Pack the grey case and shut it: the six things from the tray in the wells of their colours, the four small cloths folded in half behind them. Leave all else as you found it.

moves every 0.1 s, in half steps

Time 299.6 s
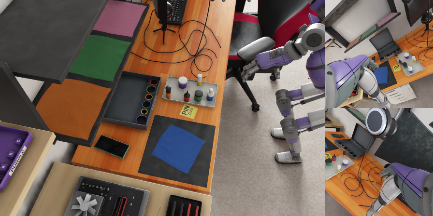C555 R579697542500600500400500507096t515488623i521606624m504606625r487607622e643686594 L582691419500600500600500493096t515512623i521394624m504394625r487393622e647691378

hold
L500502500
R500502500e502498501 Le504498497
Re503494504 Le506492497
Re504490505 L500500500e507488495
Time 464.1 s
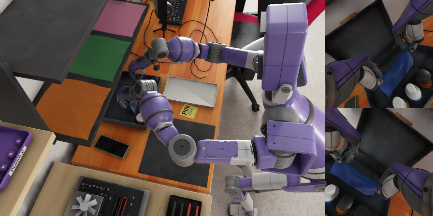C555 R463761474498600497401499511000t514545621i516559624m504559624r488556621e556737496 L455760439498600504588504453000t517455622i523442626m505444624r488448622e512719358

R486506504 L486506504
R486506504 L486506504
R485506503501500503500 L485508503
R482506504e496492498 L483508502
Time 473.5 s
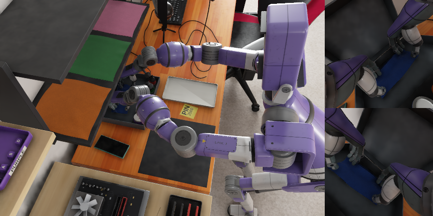C555 R448774475491600498400491501035t515522624i521572625m504572626r487573622e550734490 L445774444493600506591509458036t515479624i521428625m504428625r488427621e515725370

R500514500 L500514500
R502512501 L500510500
R503510499 L498508499
R500506500 L500508500r500501501
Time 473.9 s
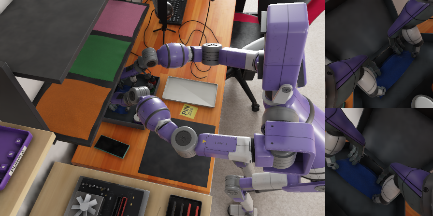C555 R449775475491600498400491501035t514522624i521572625m504572626r487573622e550734490 L445775444493600506590509458036t515479624i521428625m504428625r488427621e515726370

R500508500 L500510500
R500510500t501498500
L500512500m500499500
R499512502 L498514499m500499501
R499514502 L498514499
Rt501497501 Lr500501499
Lm500499500
Rt502497501i500501501
R500514500
Lt500501501
Rt502496501 Lm500499500r499500500
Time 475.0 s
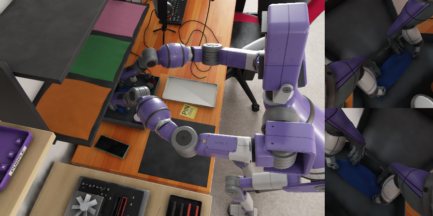C555 R449776475491600498400491501035t515522624i521573626m504572626r487573622e550734490 L445775444493600506590509458036t515478624i521428625m504428625r488427621e515726370

hold
R500510500500500504500i500500499 L498512499503500504500
R500508500500500509500i500499499 L501510498504500509500
R502506501499500511500t502496501 L501508498505500512500r501500500
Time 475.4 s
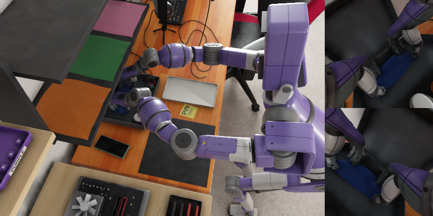C555 R449775475487599498401487501036t515522624i521572625m504572626r487573622e552735491 L445775444489599508590513458036t515478625i521428625m504427625r487427621e515726368

R502504501499500511500t502496501 L501506498506500510500m500501500
R503504499t502496501 L501506498503500506500t501501500
R507506499 L503508499
R508506498 L503508499
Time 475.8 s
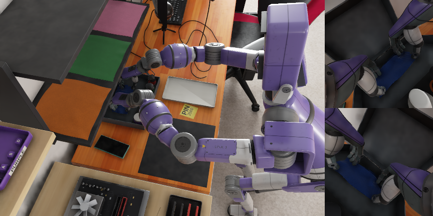C555 R450775475483598497401483501036t516521625i521572625m504572626r487573622e554737494 L446775443485598509589517459035t515478624i521428625m504428625r488427621e515728365

R508508498t501496500 L505508498
R508508498 L505506498
R510508499 L505506498t501504501
R509506500t500496500 Le498496495
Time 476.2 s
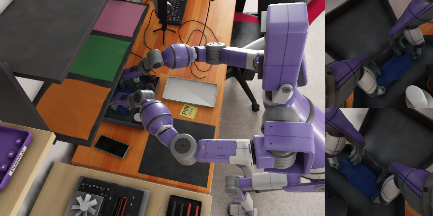C555 R451775474483598497401483501036t516521624i521572625m504572626r487573622e555738495 L447775443485598510589517459033t515476624i521428625m504428625r488427621e515728364

R509506500 L505506498t501505501
R509506500 Lt501506501
R510506499t499496501 L505506498
R508506498 L505506498t501506501
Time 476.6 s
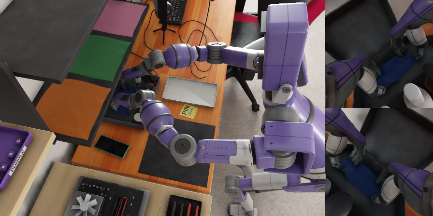C555 R453775474483598497401483501036t516521624i521572625m504572626r487573622e557738496 L448775443485598510589517459034t516477624i521428625m504428625r488427621e514727363

R507506499t499496501 L505508498t500506501
R509506500 L505508498
R509506500t499496500 L505508498t500506500
R510506499 L505508498
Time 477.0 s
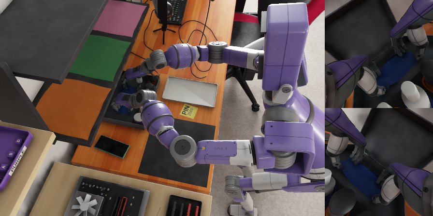C555 R455775474483598497401483501036t515521624i521572625m504572626r487573622e558738497 L449775443485598510589517459035t515478624i521428625m504428625r488427621e514728362

R510506499 L505508498t500506500
R509506500 L505506498
R507506499 Lt500506501
R504506500t499497501 L503508499t500505501
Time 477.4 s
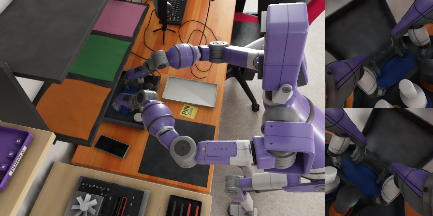C555 R456775473483598497401483501036t515521624i521572625m504572626r487573622e559739498 L449775443485598510589517459037t515480624i521428625m504428625r488427621e514728361

hold
hold
hold
R500500500 L498502499
R500494500501500498500 L498494499499500497500t500505501
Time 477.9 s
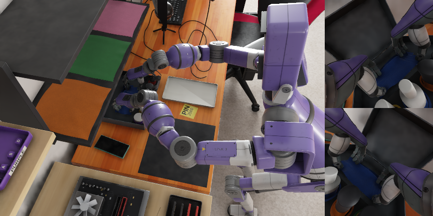C555 R457775473483599497401483501037t514520625i521572625m504572626r487573622e560739499 L450774443486599509590517459038t515481625i521428625m504428625r488427621e514728361

R499490502501500498500 L498490499
R497484501501500498500t500500499 L499486502499500497500t500500501
R498484499499500497500t501502499 L500484500t500496499
R497486501500500496500i500501500m500501499r500501500 L497486501499500497500t500496499i500499500m500499500r500499500
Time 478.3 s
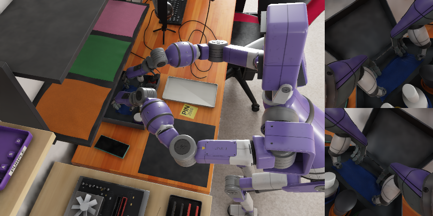C555 R457772473485599497401485501038t514519624i521572625m504572626r487573622e558737498 L450772443488599509590515459040t515482625i521428625m504428625r488427621e514726362

R488490505m500501500 L490490501497500496500
R479496505499500497500m500501500 L482494504
R475498504499500497500 L478498506499500497500
R475498504501500498500 L478500506499500497500
